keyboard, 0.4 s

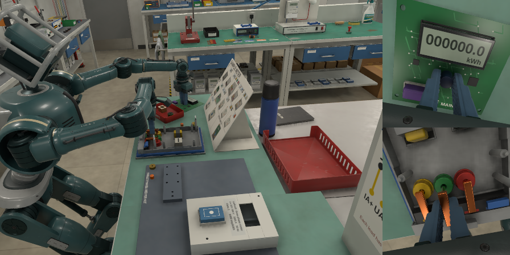R -200 641 1088, 0 100 0, 6 0 -100, 11. L -73 693 1466, 0 100 0, 66 0 -75, 18. Base. Camera 710, -2 51 86, 100 5 0

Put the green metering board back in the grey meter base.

R> x11 L> d1 w1 x18
